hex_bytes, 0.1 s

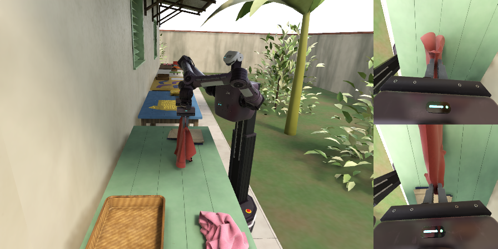R -9 517 1582, 0 100 0, -100 0 -6, 10. L 7 518 1365, 0 100 0, -100 0 -7, 8. Base. Camera 1625, 1 35 94, 100 -3 0

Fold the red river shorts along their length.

800800800800800800F43800800800800800800EF1800800800
